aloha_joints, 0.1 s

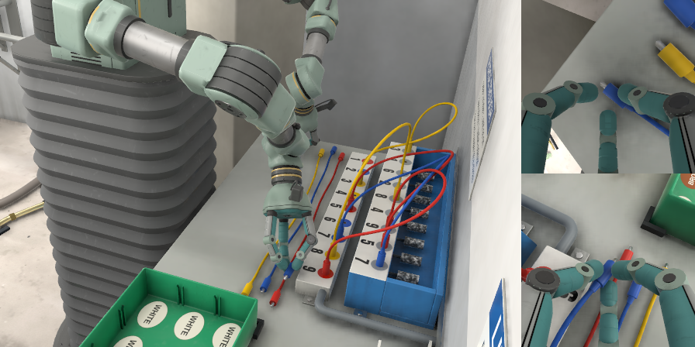R joints 86 13 -134 99 -154 111 65, 487 -233 61, 28 -66 -70, -95 -8 -30, 12, tips 0 -14 146, 11 6 145, -13 8 146. L joints 83 37 -130 114 -141 98 40, 352 310 29, -12 46 -88, 95 -22 -24, 24, tips 0 20 147, 18 -10 147, -17 -10 146. Torso joints 463. Base. Camera 675 -996 730, -27 81 -52, 94 33 4
[1.456, 0.642, -2.266, 1.996, -2.462, 1.707, 0.706, 0.17, 0.000, 0.020, 0.147, 0.018, -0.010, 0.147, -0.017, -0.010, 0.146, 1.502, 0.222, -2.339, 1.727, -2.686, 1.936, 1.139, 0.09, 0.000, -0.014, 0.146, 0.011, 0.006, 0.145, -0.013, 0.008, 0.146, 0.463, 0.000, 0.000, 0.000]

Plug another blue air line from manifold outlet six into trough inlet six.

[1.429, 0.584, -2.282, 1.934, -2.455, 1.734, 0.705, 0.17, 0.000, 0.020, 0.147, 0.018, -0.010, 0.146, -0.017, -0.010, 0.146, 1.502, 0.222, -2.339, 1.728, -2.687, 1.936, 1.139, 0.00, 0.000, -0.011, 0.145, 0.012, 0.007, 0.145, -0.011, 0.004, 0.145, 0.463, 0.000, 0.000, 0.000]
